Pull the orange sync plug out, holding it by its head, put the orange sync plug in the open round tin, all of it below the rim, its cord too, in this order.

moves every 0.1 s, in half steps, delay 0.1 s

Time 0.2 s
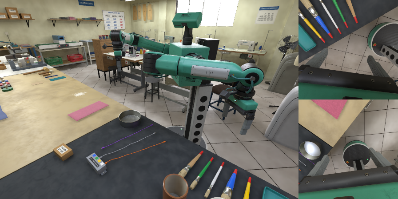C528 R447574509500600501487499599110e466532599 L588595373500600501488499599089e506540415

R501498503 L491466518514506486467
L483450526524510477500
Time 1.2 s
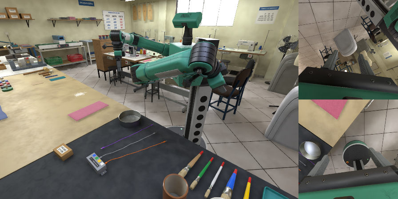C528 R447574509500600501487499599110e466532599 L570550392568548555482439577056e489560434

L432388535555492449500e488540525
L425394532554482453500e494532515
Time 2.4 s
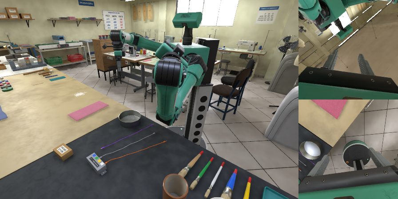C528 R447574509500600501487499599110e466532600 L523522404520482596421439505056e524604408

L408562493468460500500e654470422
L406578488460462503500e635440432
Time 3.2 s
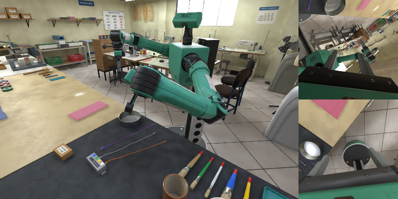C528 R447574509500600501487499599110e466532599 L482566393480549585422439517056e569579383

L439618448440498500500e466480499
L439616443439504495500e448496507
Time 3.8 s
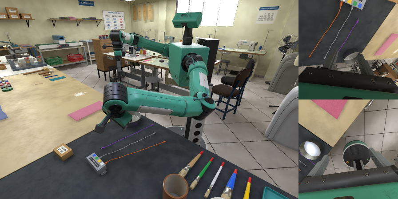C528 R447574509500600501487499599110e466532599 L464601376488589544422464551056e556578385

L454580453452510491500
L461568458458510492500
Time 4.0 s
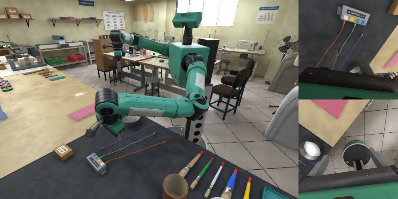C528 R447574509500600501487499599110e466532600 L457614370494597524423480561056e547581388

L468554466466508493500
L474542472472508495500
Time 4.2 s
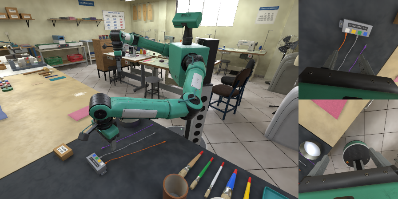C528 R447574509500600501487499599110e466532600 L453620366498599512425490565056e542582390

L480530479477506497500
L488516487484504498500
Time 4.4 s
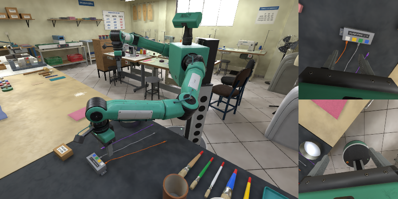C528 R447574509500600501487499599110e466532600 L451623364499600506426496567056e541582391

L494508493
L498500499496500500500
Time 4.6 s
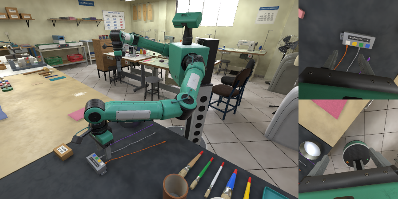C528 R447574509500600501487499599110e466532600 L450625363500600501427500568056e539582392

L502498501
hold
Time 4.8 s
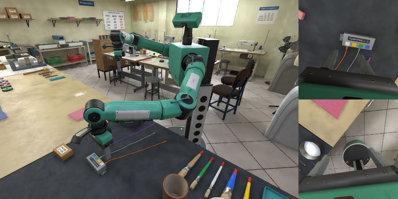C528 R447574509500600501487499599110e466532600 L450626362500600500427500568056e539582392

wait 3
L502494505
L504494506
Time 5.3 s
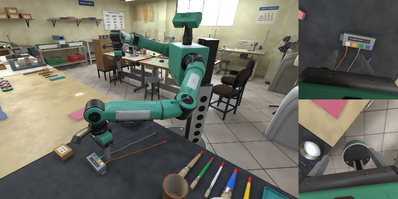C528 R447574509500600501487499599110e466532600 L450626362500600500427500568056e539582392

hold
hold
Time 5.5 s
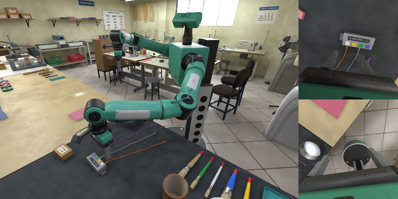C528 R447574509500600501487499599110e466532600 L450625363500600500427500568056e539582391

hold
L504504501500500500460
L506516502
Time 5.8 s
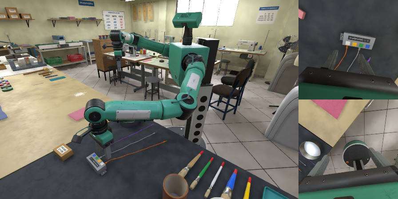C528 R447574509500600501487499599110e466532599 L450625363500600500427500568056e539582391

L508530501
L508540501
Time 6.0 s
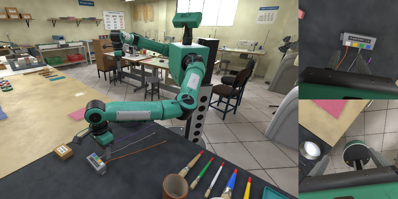C528 R447574509500600501487499599110e466532599 L451627363500600500427500568033e540583391

L506540500500498500500
L503534499
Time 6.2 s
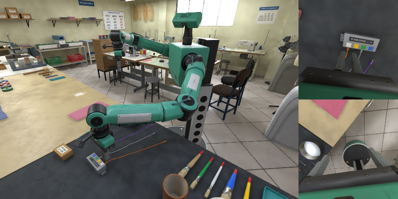C528 R447574509500600501487499599110e466532600 L451633362500600500427500568016e541585392

L500526500
L500520500
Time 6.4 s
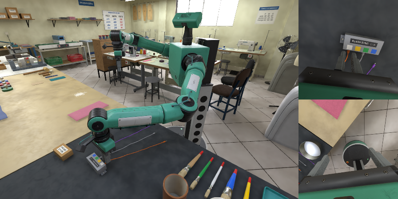C528 R447574509500600501487499599110e466532600 L451636362500600500426500567016e541586392

L502512501
L502506501
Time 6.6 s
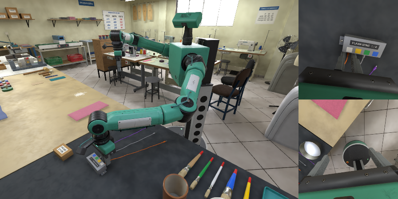C528 R447574509500600501487499599110e466532600 L451639362500600500426500567016e540587392

hold
L503498503
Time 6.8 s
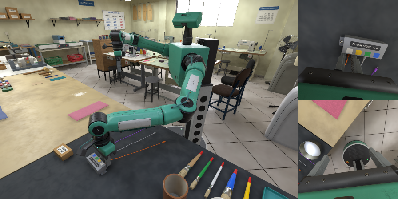C528 R447574509500600501487499599110e466532600 L451640362500600500426500567016e540587392

hold
hold
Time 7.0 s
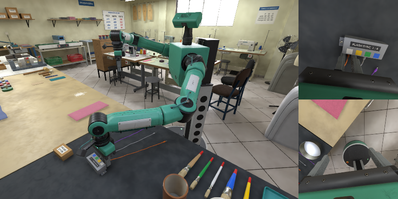C528 R447574509500600501487499599110e466532600 L451640362500600500426500567016e540587392

L501498503500500500484
hold
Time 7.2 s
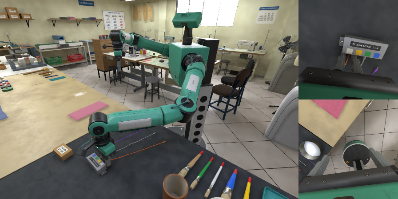C528 R447574509500600501487499599110e466532600 L451640362500600500426500567016e540587392

L501496503
hold
